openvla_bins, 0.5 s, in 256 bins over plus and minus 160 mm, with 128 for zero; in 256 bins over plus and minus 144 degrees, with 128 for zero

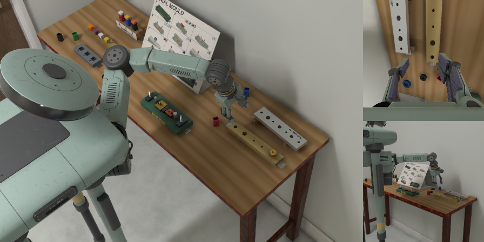R 208 -34 1742, 36 50 79, -71 70 -12, 67. Base. Camera 1437, -9 -64 -76

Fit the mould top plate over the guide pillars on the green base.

210 143 114 131 133 125 143 128 128 128
